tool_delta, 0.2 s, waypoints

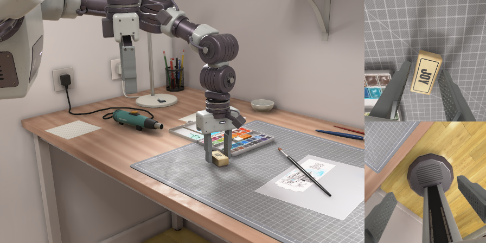R -118 216 924, 0 100 0, 18 0 -98, 104. L 82 497 1152, 0 100 0, -91 0 -41, 46. Camera 511, -1 32 95, 100 3 0

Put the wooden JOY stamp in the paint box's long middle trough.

R500500500 L500500499500500499482
